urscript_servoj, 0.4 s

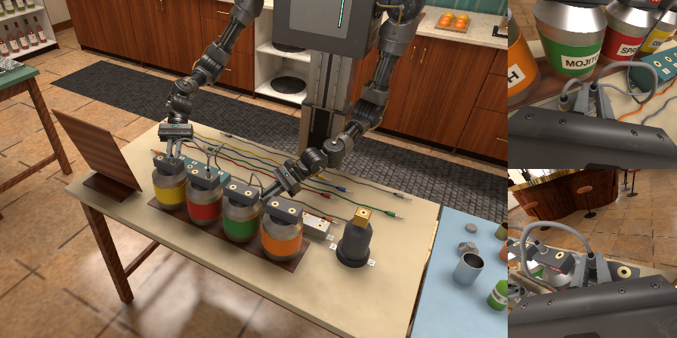R joints 18 26 -15 84 -29 -15 31, 665 -251 207, 82 45 -36, 49 -87 0, 14. L joints 4 -3 -11 78 -23 -24 -6, 551 32 66, 69 -52 -49, -61 -80 -1, 14. Torso joints 926. Base. Camera 1361 451 935, -67 -38 -63, -50 87 0
servoj([0.3165, 0.4580, -0.2643, 1.4712, -0.5137, -0.2579, 0.5332]) # right
rq_move(222) # right
servoj([0.0681, -0.0576, -0.1968, 1.3610, -0.3983, -0.4173, -0.1093]) # left
rq_move(222) # left
set_torso([0.926])
set_base([0.000, 0.000, 0.0000])

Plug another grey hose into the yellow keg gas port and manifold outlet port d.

servoj([0.3217, 0.4669, -0.2635, 1.4994, -0.5418, -0.2963, 0.5646]) # right
rq_move(254) # right
servoj([0.0644, -0.0575, -0.1985, 1.3948, -0.3997, -0.4758, -0.0936]) # left
rq_move(255) # left
set_torso([0.925])
set_base([0.000, 0.000, 0.0001])
